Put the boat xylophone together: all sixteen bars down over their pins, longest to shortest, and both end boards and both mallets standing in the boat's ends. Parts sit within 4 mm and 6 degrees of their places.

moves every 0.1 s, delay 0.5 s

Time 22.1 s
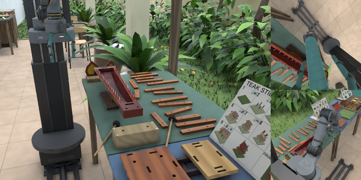C522 R403581559500600500406500466128e381477604

hold
B501500502
B503500507
B505500514
B508500521
B511500527
B514499534
B517498540
B521498546
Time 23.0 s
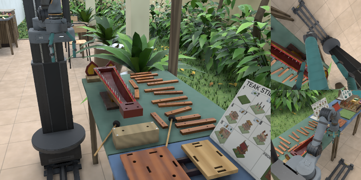C522 R406581559500600500407500464128e383477604

B524497552
B526495558
B528494562
B531492566
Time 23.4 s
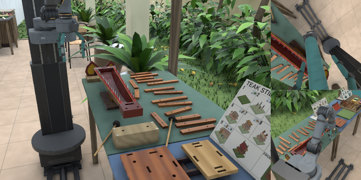C522 R423581561500600500411500454128e393477603

B534489571
B536487575
B537484577
B538481579
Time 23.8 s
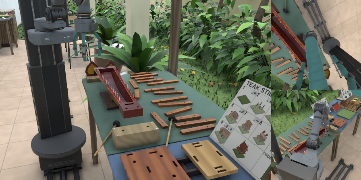C522 R444581566500600500420500441128e409477603

B538478582
B538475584
B537472584
B535469584
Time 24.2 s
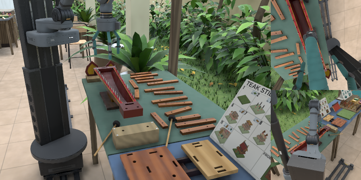C522 R470581576500600500435500424128e429477604

B533467584
B530466584
B527466582
B524466580
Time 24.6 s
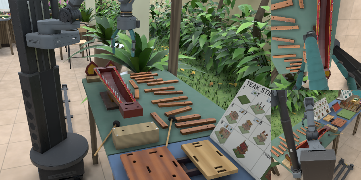C522 R496581593500600500459500409128e446477608

B520465577
B517466574
B515468571
B511470567
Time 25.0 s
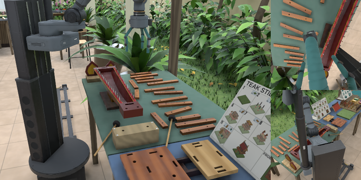C522 R507581608500600500480500402128e457477613

B508472562
B507474557
B505477552
B503480546
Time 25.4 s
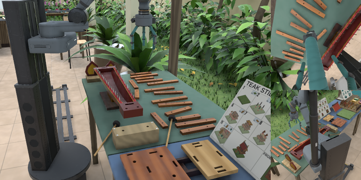C522 R512581628500600500505500400128e462477619

B502483540
B502486534
B501489528
B500492521
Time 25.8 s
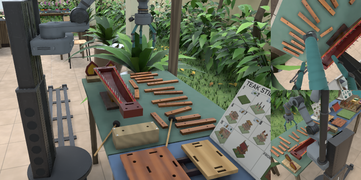C522 R509581640500600500520500402128e461477625

B500495514
B500497506
hold
hold
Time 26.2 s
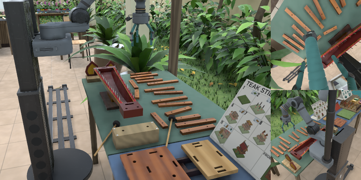C522 R505581650500600500531500405128e459477629

hold
hold
R503504500500500500460
R507511500500500500460
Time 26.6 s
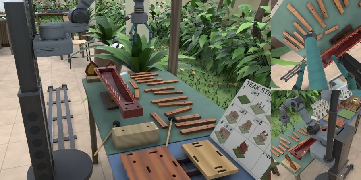C522 R504581651500600500533500406128e459477629

R514520501500500499460
R520528502501500498460
R524535503501500498460
R527540503501500498460
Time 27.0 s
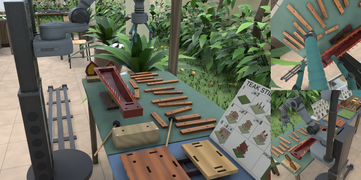C522 R505582651500600500533500405125e459477629

R528542503501499498460
R528542503501499497500
R528541503501500497500
R528541503501500497500
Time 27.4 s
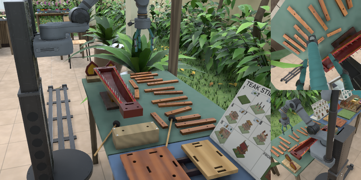C522 R514596652501600501533500406091e468485632

R529541503501500497500
R529541503501500497500
R526537503501500497500
R522532503501499497500
